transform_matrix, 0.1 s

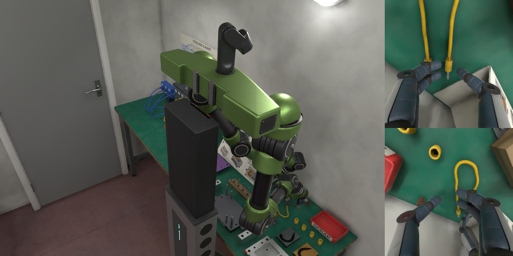R 456 -129 892, 20 22 -96, -74 68 0, 29, tips 0 -24 145, 12 22 147, -12 22 146. L 492 22 866, 5 6 -100, -74 67 0, 28, tips 0 23 145, 12 -22 147, -12 -22 146. Base. Camera -586 -753 2150, 44 69 -57, 84 -54 -1
right matrix: -0.647 -0.736 0.199 0.456 -0.703 0.677 0.216 -0.129 -0.294 0.000 -0.956 0.892; gripper: 0.029; thumb: 0.000 -0.024 0.145; index: 0.012 0.022 0.147; middle: -0.012 0.022 0.146
left matrix: -0.672 -0.739 0.055 0.492 -0.736 0.674 0.063 0.022 -0.083 0.002 -0.997 0.866; gripper: 0.028; thumb: 0.000 0.023 0.145; index: 0.012 -0.022 0.147; middle: -0.012 -0.022 0.146
base: 0.000 0.000 0.000

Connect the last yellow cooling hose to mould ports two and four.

right gripper: 0.028; thumb: 0.000 -0.023 0.145; index: 0.012 0.022 0.146
left matrix: -0.659 -0.750 0.052 0.491 -0.748 0.661 0.064 0.020 -0.083 0.003 -0.997 0.859; index: 0.012 -0.023 0.147
